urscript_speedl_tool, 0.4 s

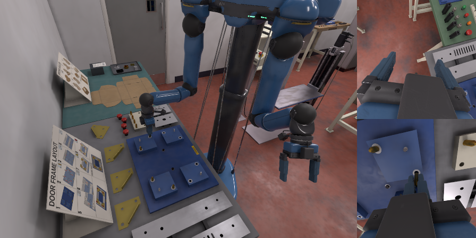R -149 780 810, 0 100 0, -41 0 91, 10. L 437 573 378, -1 81 -59, -100 0 1, 94. Base. Camera 861, 2 64 77, 100 -3 0

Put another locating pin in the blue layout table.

speedl(in_tool([0.004, -0.001, 0.015, 0.00, 0.00, 0.00]), a=5) # right
rq_move(254) # right
speedl(in_tool([0.000, 0.000, 0.000, 0.00, 0.00, 0.00]), a=5) # left
rq_move(0) # left
set_base([0.000, 0.000, 0.000])
